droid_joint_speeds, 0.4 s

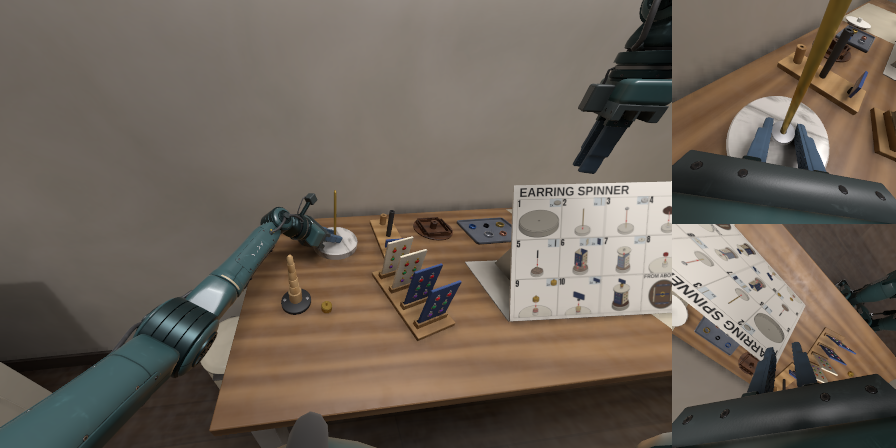R joints -27 133 28 67 -54 99 124, 458 -466 1201, 0 0 -100, -83 56 0, 23. L joints 58 -4 -32 39 -115 52 -52, 687 -56 899, 41 -72 -57, -87 -49 0, 30. Torso joints 390. Base. Head -5 34. Camera 116 -8 1336, 82 -8 -56, -9 -100 0

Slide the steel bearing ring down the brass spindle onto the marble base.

[0.01, 0.00, 0.00, 0.00, 0.00, 0.00, 0.00, 0.79, -0.01, 0.01, 0.00, 0.02, 0.00, 0.01, 0.02, 0.59, 0.000, 0.000, 0.000, 0.000, 0.00, 0.00]
